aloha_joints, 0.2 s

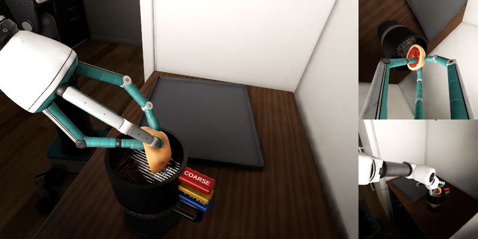R joints 48 109 -71 119 93 -21 -5, 489 -555 199, 67 18 -72, 70 19 69, 21, tips 0 -10 196, 15 14 198, -14 14 199. Torso joints 426. Base. Camera 541 -793 440, -2 77 -63, 100 7 5
[0.830, 1.895, -1.235, 2.084, 1.632, -0.365, -0.080, 0.12, 0.000, -0.010, 0.196, 0.015, 0.014, 0.198, -0.014, 0.014, 0.199, 0.426, 0.000, 0.000, 0.000]

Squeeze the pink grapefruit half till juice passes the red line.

[0.817, 1.881, -1.253, 2.071, 1.624, -0.356, -0.083, 0.34, 0.000, 0.027, 0.177, -0.035, -0.020, 0.166, 0.037, -0.021, 0.164, 0.426, 0.000, 0.000, 0.000]
